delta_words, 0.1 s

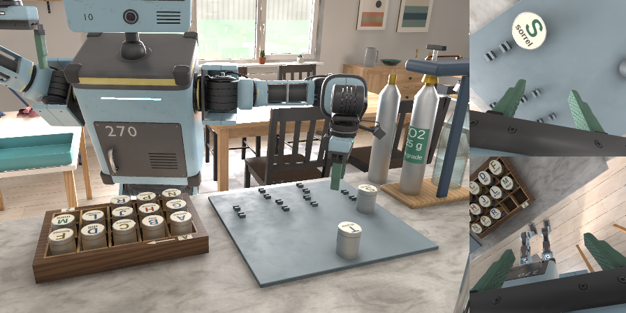R -495 115 896, 0 100 0, -100 0 3, 110. L 269 400 906, -1 100 0, -39 0 -92, 68. Base. Camera 505, 0 35 94, 100 -1 0

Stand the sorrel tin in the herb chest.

R right 0 L right 48 down 1 away 6 tipaway 0 B500500500
